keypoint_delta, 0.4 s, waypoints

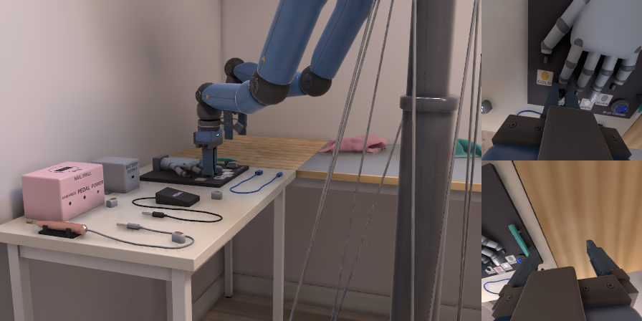R -18 286 1809, 0 100 0, 44 0 90, 94. L -94 353 1539, 0 100 0, 33 0 94, 15. Base. Camera 387, 0 21 98, 100 0 0

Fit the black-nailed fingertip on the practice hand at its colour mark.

R500500500 L499506500497500486507500514 B500500500
